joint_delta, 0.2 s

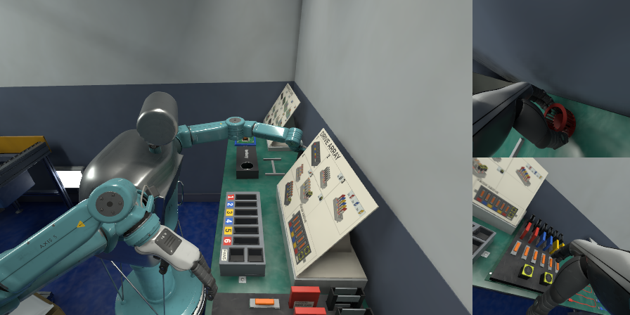R joints 85 119 -22 134 106 -89 47, 339 -419 241, 0 0 -100, 94 -35 0, 96, tips 15 -12 123, 21 106 124, 4 106 125. L joints 109 26 -94 50 56 -85 87, 744 340 31, 0 0 -100, -50 -87 0, 49, tips 15 -12 124, 24 -77 126, 7 -76 125. Torso joints 135. Base. Camera 463 -702 701, -4 86 -52, 100 3 -3

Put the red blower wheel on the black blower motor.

R501500500500500500500500t500500500i500500500 L516502507502503484489485t502472495i498514498m500513497 B500500500
